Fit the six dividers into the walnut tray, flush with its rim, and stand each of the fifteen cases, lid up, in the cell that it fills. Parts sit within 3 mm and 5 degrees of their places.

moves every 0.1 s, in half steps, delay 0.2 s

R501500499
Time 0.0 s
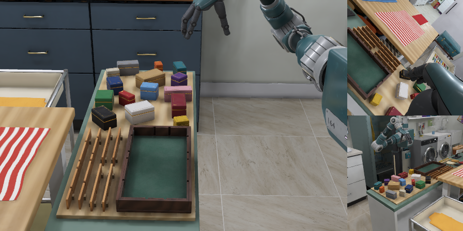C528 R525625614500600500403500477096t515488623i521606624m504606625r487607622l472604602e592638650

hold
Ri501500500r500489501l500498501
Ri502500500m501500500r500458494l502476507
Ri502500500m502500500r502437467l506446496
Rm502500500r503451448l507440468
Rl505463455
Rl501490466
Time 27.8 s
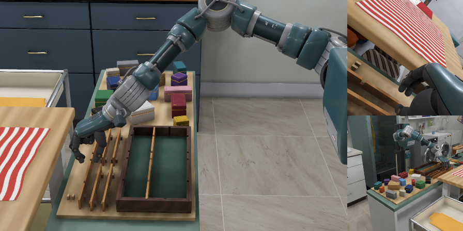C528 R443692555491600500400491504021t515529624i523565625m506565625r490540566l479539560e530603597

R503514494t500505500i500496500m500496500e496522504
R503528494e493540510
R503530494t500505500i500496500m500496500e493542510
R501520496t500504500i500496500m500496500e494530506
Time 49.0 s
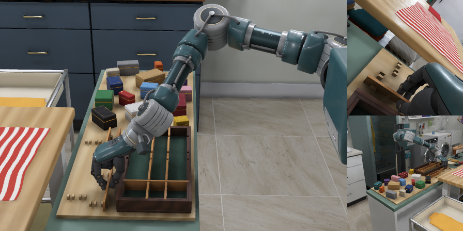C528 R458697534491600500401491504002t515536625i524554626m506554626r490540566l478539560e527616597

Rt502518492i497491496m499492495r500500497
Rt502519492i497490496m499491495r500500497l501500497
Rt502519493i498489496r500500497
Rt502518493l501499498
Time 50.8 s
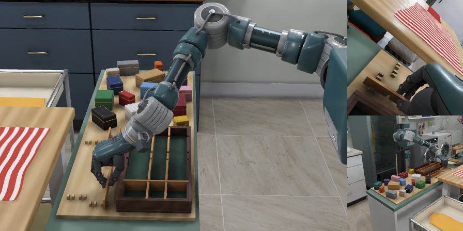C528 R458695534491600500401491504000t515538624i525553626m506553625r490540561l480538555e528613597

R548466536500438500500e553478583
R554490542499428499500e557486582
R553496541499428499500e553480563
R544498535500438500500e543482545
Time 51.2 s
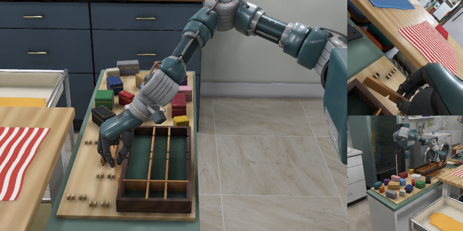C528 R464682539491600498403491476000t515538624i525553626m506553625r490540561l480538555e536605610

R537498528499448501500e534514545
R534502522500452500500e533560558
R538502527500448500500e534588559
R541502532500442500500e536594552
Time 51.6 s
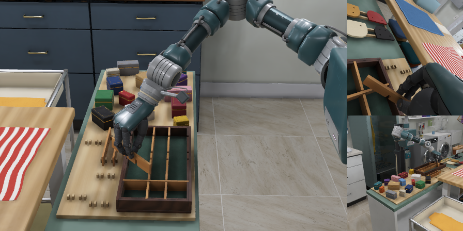C528 R473681547493600494425491435000t515538624i525553626m506553625r490540561l480538555e546603621

R545500534500436500500e530586538
R551498536500430500500e520562522
R548504534500432500500e510538510
R538516527500444500500e503524503
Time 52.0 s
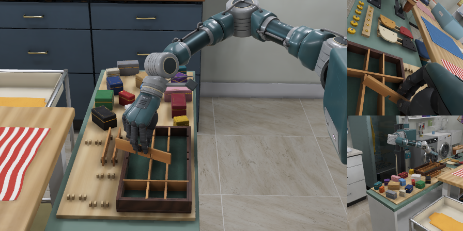C528 R482682554496600492457491410000t515538624i525553626m506553625r490540561l480538555e553621632

R526520517500464500500
hold
hold
hold
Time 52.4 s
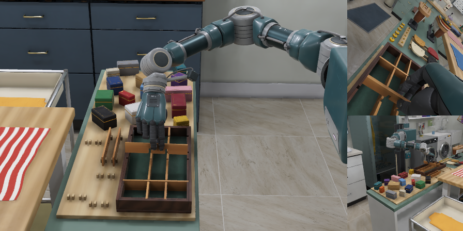C528 R490684560499600490495490401000t515538624i525553626m506553625r490540561l480538555e555627634

R503506497504500499500
R503514497
R501514496504500499500
R501510496504500499500
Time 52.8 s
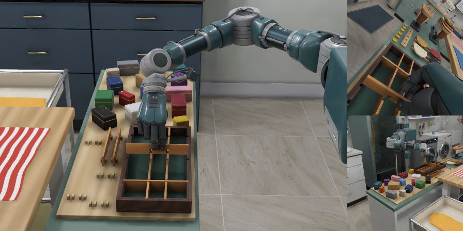C528 R491685560500600491496491400000t515538624i525553626m506553625r490540561l480538555e554627633

hold
hold
hold
R504500499
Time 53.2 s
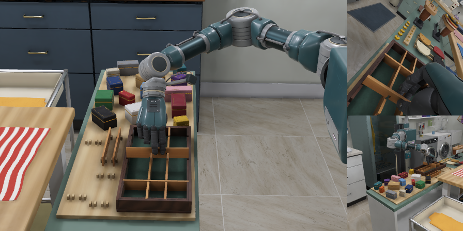C528 R491687560501600494496494400000t515538624i525553626m506553625r490540561l480538555e553627633

R503502497
R503506497
R501508499
R501510499
R501508499
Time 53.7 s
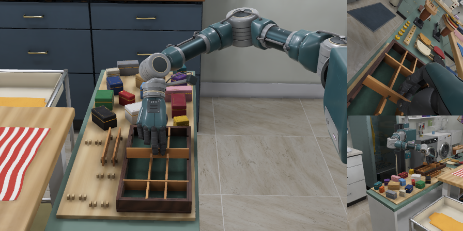C528 R491688560501600494496494400000t515538624i525553626m506553625r490540561l480538555e553628633

R503508497
R503508497
hold
hold
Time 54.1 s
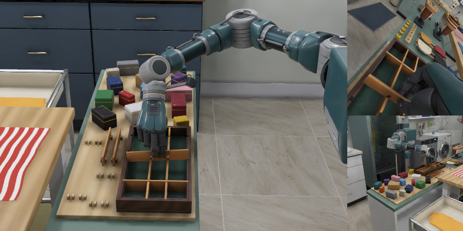C528 R491690560501600493496494400000t515538624i525552625m506553625r490540561l480538555e553629633

hold
R501502499
R500502497500502503500
hold
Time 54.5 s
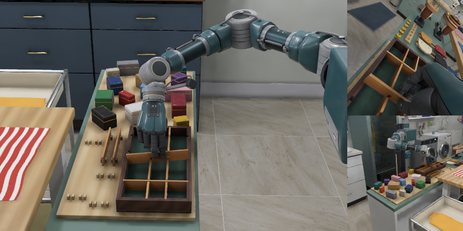C528 R491690560501600494496494400000t515538624i525552625m506553625r490540561l480538555e553629632

R501500496500504500500
R501500496500502500500
R501500499500498500500
R503500500500496500500
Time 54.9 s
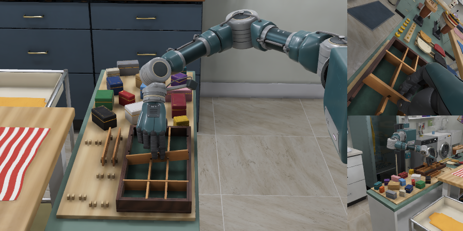C528 R490691559501600493494494400000t515538624i525552625m506553625r490540561l480538555e553629633

R501500501500496500500
hold
R501502499501500501500
R501502496501502501500
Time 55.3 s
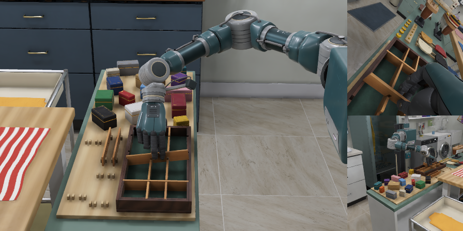C528 R490691560501600493497493400000t515538624i525553625m506553625r490540561l480538555e553629632

hold
R501500499
hold
hold
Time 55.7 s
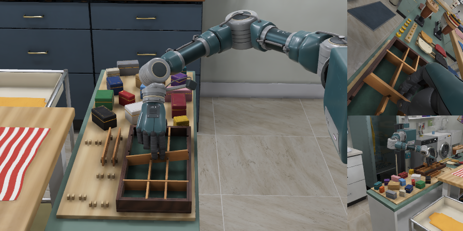C528 R490691560501600494496494400000t515538624i525552625m506553625r490540561l480538555e553629632

hold
R500500497
R500500497499502501500
R499500496
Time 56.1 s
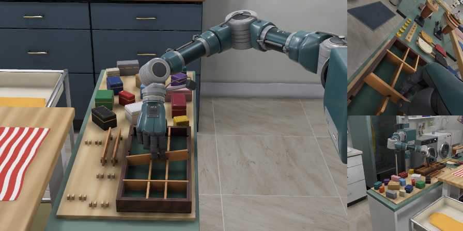C528 R490691560501600494496494400000t515538624i525553625m506553625r490540561l480538555e553629632

R500500497
hold
R500502500501498501500
R500502500501496501500
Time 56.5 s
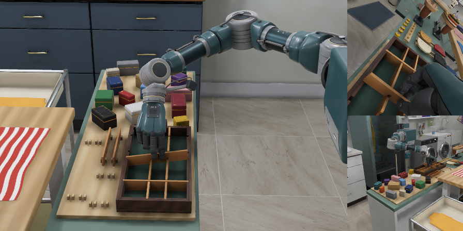C528 R490691560500600493495493400000t515538624i525552625m506553625r490540561l480538555e553630632

R500502500
R501504499500500500500
R500504497500502500500
hold
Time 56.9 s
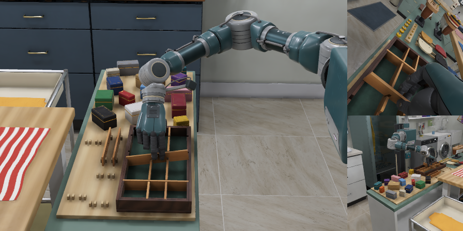C528 R490691560500600493497493400000t516538624i525553625m506553625r490540561l480538555e553630632

hold
R501494499
R501484499
R500474497
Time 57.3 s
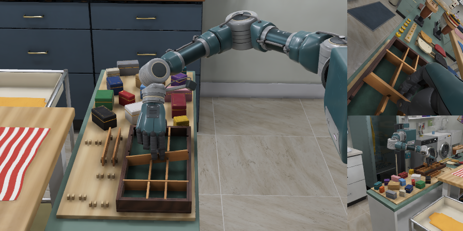C528 R490691560501600493496493400000t515538624i525553625m506553625r490540561l480538555e553630632

R501472499e499482501
R501472499
R503476497
R503484497
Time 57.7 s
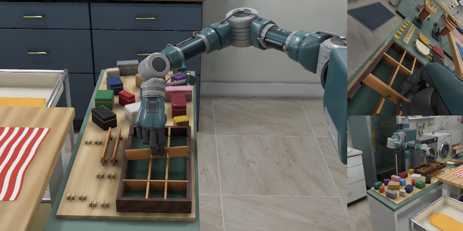C528 R490687560500600493496493400000t515538624i525553625m506553625r490540561l480538555e553628632

hold
hold
hold
R504506499499500507500
R508514500496500513500
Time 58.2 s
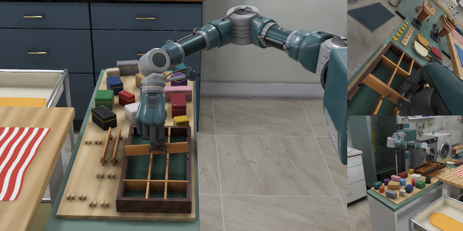C528 R490684560500600493496493400000t515538624i525553625m506553625r490540561l480538555e553626633

R510514501497500511500
R507508499497500509500
R503504497
hold
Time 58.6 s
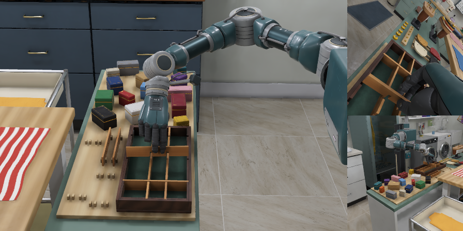C528 R491686560494599492496491400000t515538624i525553625m506553625r490540561l480538555e556627635

hold
hold
R503500497
R503504497501502501500
R501506496
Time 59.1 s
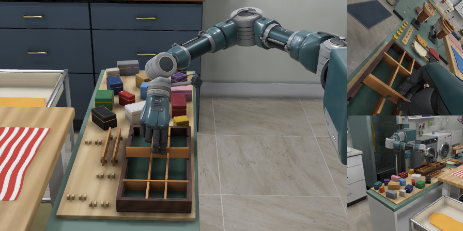C528 R491687560492599491496490401000t515538624i525553625m506553625r490540561l480538555e557628635

R501508499
R501508499
R501508499
R501508499
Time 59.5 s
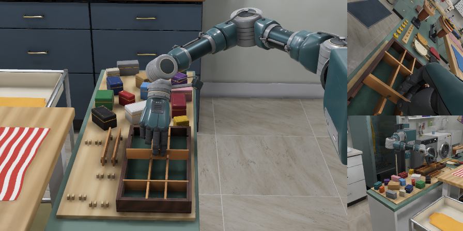C528 R491689560492599491496491401000t515538624i525553625m506553625r490540561l480538555e557628635

R501508499
hold
hold
R503500497
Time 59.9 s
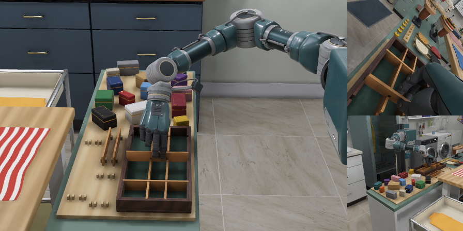C528 R491691560492599491496491401000t515538624i525553625m506553625r490540561l480538555e556629635

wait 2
R503500497
R503506497
R503510497
R501510499
R501508499
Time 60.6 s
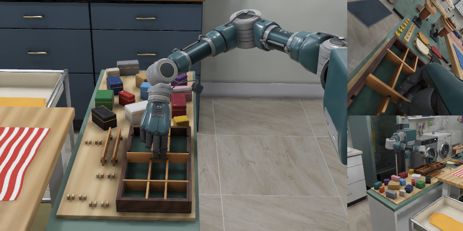C528 R491692560492599491496491401000t515538624i525553625m506553625r490540561l480538555e556630635

R501508499
R501510499
R503510497
R503510497
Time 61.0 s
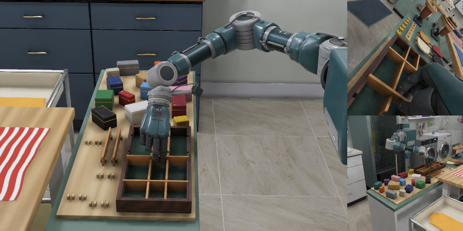C528 R491694560492599491495491401000t515538624i525553625m506553625r490540561l480538555e556631635

R501506499
R501504499
hold
hold
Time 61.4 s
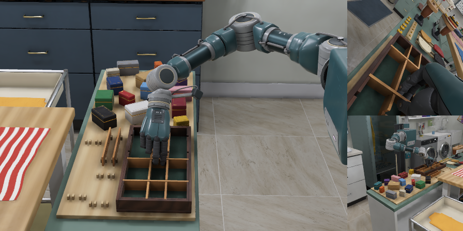C528 R491696560492599491496491401000t515538624i525553625m506553625r490540561l480538555e556632635

Rt501510496i498495498m500495497l500499500
R501500499t500501500i500499500m500499500l500499500
Rt500499500i500501500m500501500l500501500
Rt500499500i500502500m500502500l500501500
R501494499t500499500i500502500m500502500
R501484499t500498500i500503500m500503500
R496458501500506500500t500492500i500510500m500509500r500500502l501500502e504478504
R487438507500518500500l500500503
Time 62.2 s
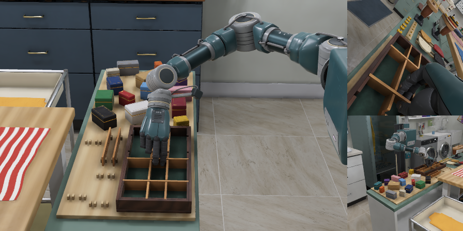C528 R490695560492599491495491401005t515535624i525556626m506556625r490540561l479538555e556631635

R466444520500542497500t500496500i499507500m500506500r500500502
R446468534500564497500r500500502l500501503
R435486540500576497500r500500502l500500501e509474506
R435496540499578499500r500500502l500500501e504468501
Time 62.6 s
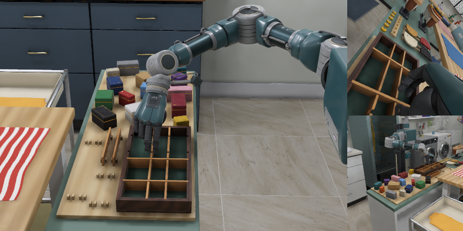C528 R483685565491599494467491406021t515529624i524565626m506565625r490540564l479539558e559625637

R435498540499578499500l500500501
R437498539497576497500
R437496539497576500500
R435500540497578500500
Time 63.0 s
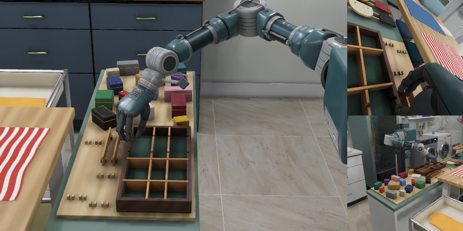C528 R471684573491600497426491433021t515529624i524565626m506565625r490540566l478539559e558620636

R435506540497578500500
R438514537500574500500e454502464
R455530526500554500500e463508469
R476544513501530501500
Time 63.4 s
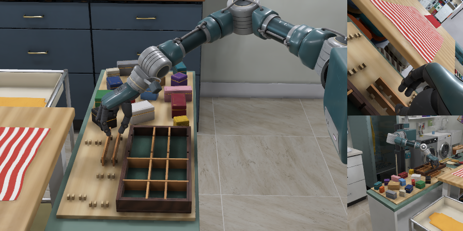C528 R456685583491600499401491490021t515529624i524565626m506565625r490540566l478539560e551617630

R494536506501512501500
hold
hold
hold
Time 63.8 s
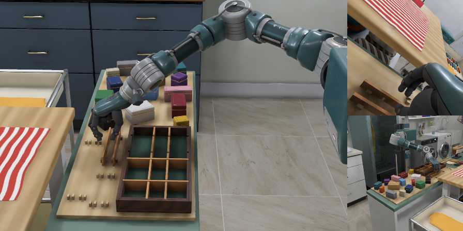C528 R452692585491600500401491504021t515529624i524565626m506565625r490540566l478539560e547620627

R500514497t500502500i500496500m500497500
R500526497t500504500i500494500m500495500
R501528499i500494499m500495500
R503522497t500503500i500493499m500495500
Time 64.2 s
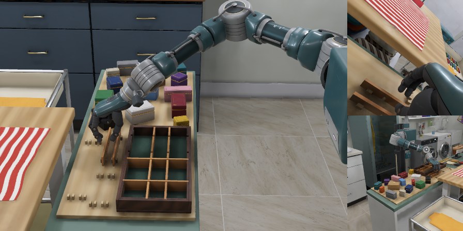C528 R452694585491600501401491504016t515531624i524562626m506562625r490540566l478539560e547621627

R503512497t500503500m500495500
R501506499t500503500i500496500m500495500
R501500499t500503500i500496500m500495500
Rt500504500i500496500m500495500
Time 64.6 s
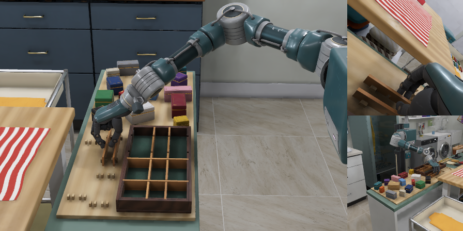C528 R452697585490600501401490504007t515534624i524556625m506556625r490540566l478539560e546623627

Rt500504500i499500500m500499500
Rt500504498i499498499m500498498
Rt501511496i498495498m500494497r500500497l501501498
Rt502517493i498491496m499490495
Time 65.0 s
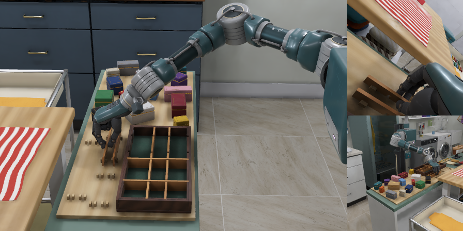C528 R452698585490600501401490504003t515536625i524554626m506554626r490540566l478539560e546623627

Rt502518493i498491496l501500497
Rm499491495
Rl501499498
Rl501499498
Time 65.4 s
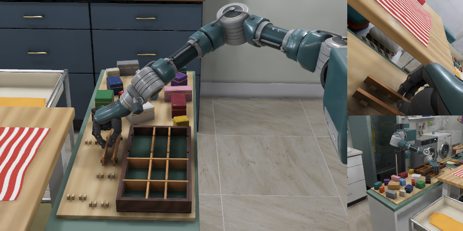C528 R452698585490600501401490504000t515538623i523553625m505553625r490540563l479539557e546623627

hold
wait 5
R503486497
R504468499
R508434500500492500500e513468510
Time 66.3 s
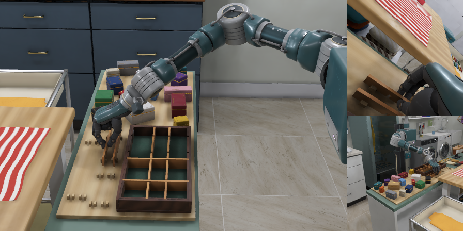C528 R452698585490600501401490504000t515538623i524553625m506553625r490540563l480538555e546623627

R518414501500480500500e526460520
R537432505500458500500e543474534
R554466508500440497500e553494541
R559488511499436499500e551512539
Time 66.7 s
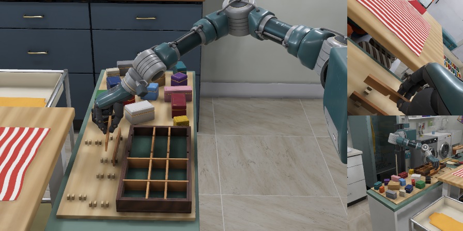C528 R454684585490600500401490493000t515538624i524553625m506553625r490540563l480538555e550617629

R557496508500436500500
R558500507500434500500e541542529
R562500508500430500500
R565500511499426499500
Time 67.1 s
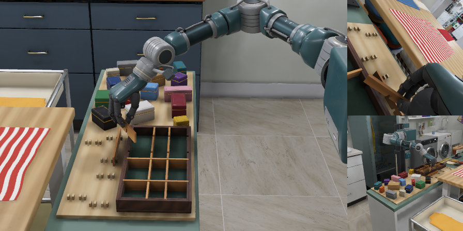C528 R468681587493600496418492444000t515538623i524553625m506553625r490540563l480538555e563620639

R564500509499424499500
R565500508499426499500
R565500508499426499500
R559508508500434497500e490506496
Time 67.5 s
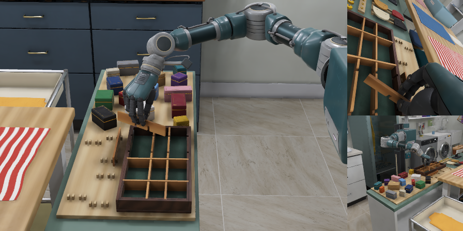C528 R480681589495600493453491412000t515538623i524553625m506553625r490540563l480538555e567626641

R548520505500446497500
R530518501501466499500
R514510500
R504502499500496500500
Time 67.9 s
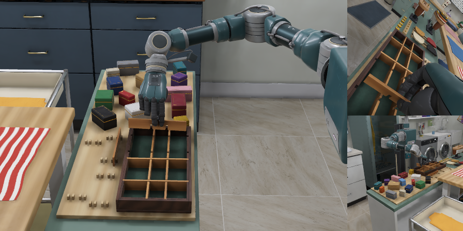C528 R491684591499600491494491401000t515538623i524553625m506553625r490540563l480538555e566628641

hold
hold
R503500497501500499500
R503506497504500499500
R504512496507498499500
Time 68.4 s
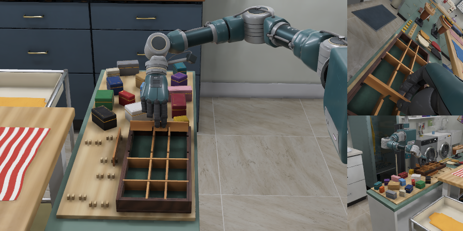C528 R492684591499600491498491400000t515538623i524553625m506553625r490540563l480538555e566628641

R503512494508498500500
R503508494
hold
hold
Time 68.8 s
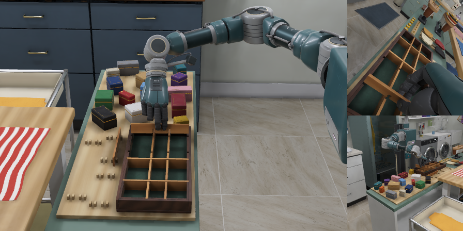C528 R492687591500600495499495400000t515538623i524553625m506553625r490540563l480538555e565628640

hold
R501500499
R501504499
R501506499501500501500
R503508497
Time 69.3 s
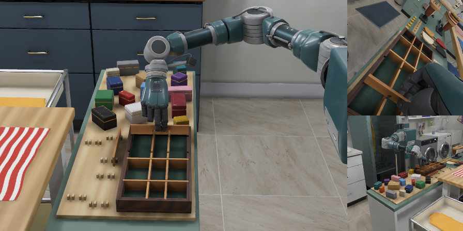C528 R492687591500600496499496400000t515538623i524553625m506553625r490540563l480538555e565629640

R503508497
R501508499
R501506499
R503506497
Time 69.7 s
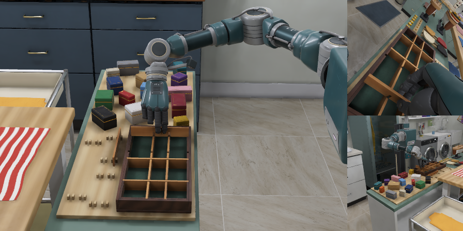C528 R492689591500600496499496400000t515538623i524553625m506553625r490540563l480538555e565629640

R503504497
hold
hold
R501500499
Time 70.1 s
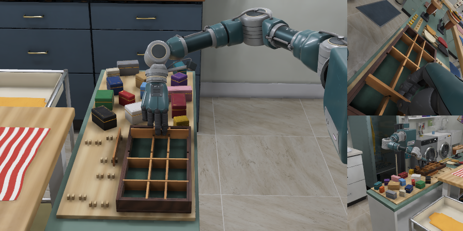C528 R492691591500600496499496400000t515538623i524553625m506553625r490540563l480538555e565630640

R501504499
R501508499
R501510499
R501510499
R501508499501500499500
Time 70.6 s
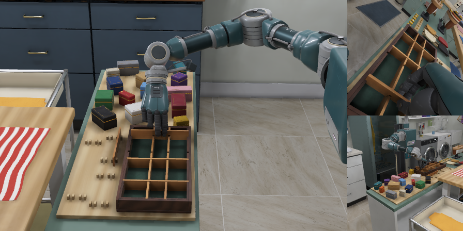C528 R492692591500600496499496400000t515538623i524553625m506553625r490540563l480538555e564630640

R501510499
R503510497
R503510497
R504508499
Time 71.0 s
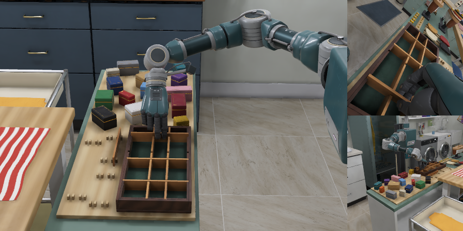C528 R492694591501600497499497400000t515538623i524553625m506553625r490540563l480538555e564631640

R501504499
R501502499
hold
hold
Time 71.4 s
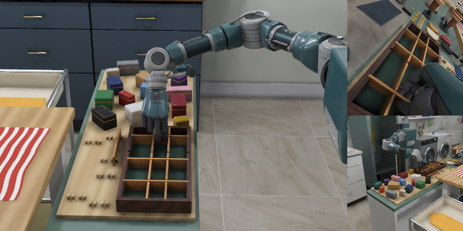C528 R492696591501600497499497400000t515538623i524553625m506553625r490540563l480538555e564632640

R501500499t501510497i499495498m500495498l500500499
Rt500501500i500499500m500499500l500500499
Rt500499500i500501500m500501500l500500501
R501498499t500499500i500502500m500502500l500500501
R501494499t500498500i500502500m500502500
R500484497500502500500t500498500i500503500m500502500
R491458497499514501500t500493500i500508500m500509500r500500501l500500501e509482506
